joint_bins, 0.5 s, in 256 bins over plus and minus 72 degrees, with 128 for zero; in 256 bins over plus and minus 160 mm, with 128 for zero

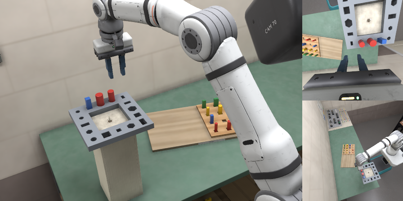R joints -8 32 68 -1 77 17, 681 79 1181, 6 -1 -100, 16 99 0, 29. Torso joints 536. Camera -229 483 1738, 72 -41 -56, -54 -84 -7

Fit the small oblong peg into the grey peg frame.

149 130 137 127 111 114 67 128
